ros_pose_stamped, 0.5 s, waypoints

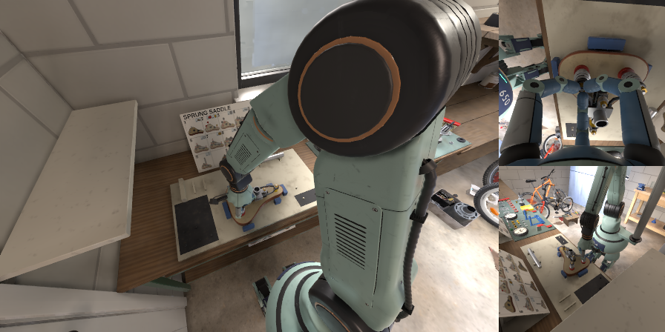R 321 108 108, 0 0 -100, 89 -45 0, 9, tips 0 -12 132, 12 5 133, -10 7 132. Base. Head -22 51. Camera 43 182 709, 59 -23 -77, -37 -93 0
pose: {position: {x: 0.3210, y: 0.1076, z: 0.1082}, orientation: {x: 0.853, y: 0.523, z: 0.001, w: 0.001}}
gripper: {position: 0.0089}
thumb: {thumb_x: 0.0000, thumb_y: -0.0124, thumb_z: 0.1323}
index: {index_x: 0.0119, index_y: 0.0045, index_z: 0.1327}
middle: {middle_x: -0.0098, middle_y: 0.0073, middle_z: 0.1325}
base: {forward: 0.0000, left: 0.0000, turn_left: 0.000}
head: {pan: -0.376, tilt: 0.886}

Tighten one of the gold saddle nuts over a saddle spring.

pose: {position: {x: 0.3209, y: 0.1064, z: 0.1064}, orientation: {x: 0.892, y: 0.452, z: -0.002, w: 0.003}}
gripper: {position: 0.0000}
thumb: {thumb_x: 0.0000, thumb_y: 0.0015, thumb_z: 0.1223}
index: {index_x: -0.0115, index_y: 0.0000, index_z: 0.1148}
middle: {middle_x: 0.0054, middle_y: -0.0095, middle_z: 0.1155}
base: {forward: 0.0002, left: 0.0005, turn_left: 0.000}
head: {pan: -0.375, tilt: 0.886}
